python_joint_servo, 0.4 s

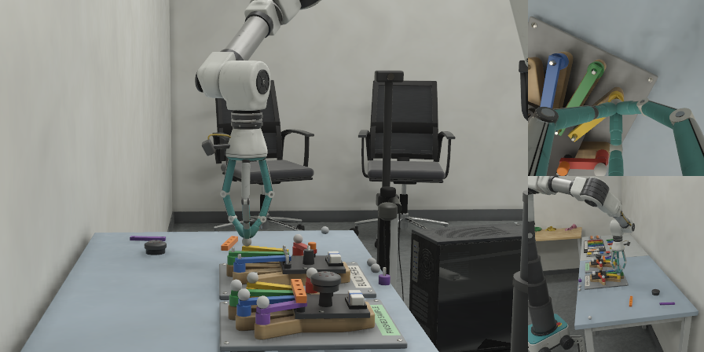R joints 65 75 -101 94 -100 57 -27, 392 -425 86, 0 0 -100, -64 -77 0, 0, tips 0 -6 199, 6 3 200, -5 3 200. Torso joints 531. Base. Camera 1352 867 458, -60 -78 -16, -79 61 0
arm.servo_j([1.141, 1.310, -1.755, 1.644, -1.752, 0.988, -0.478])
arm.gripper.move(0.000)
arm.move_thumb(0.000, -0.006, 0.199)
arm.move_index(0.006, 0.003, 0.200)
arm.move_middle(-0.005, 0.003, 0.200)
torso.move(0.531)
base.move(0.000, 0.000, 0.000)

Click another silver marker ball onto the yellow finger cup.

arm.servo_j([1.124, 1.295, -1.761, 1.621, -1.752, 0.965, -0.483])
arm.move_thumb(0.000, 0.002, 0.196)
arm.move_index(-0.005, -0.003, 0.196)
arm.move_middle(0.007, -0.004, 0.195)
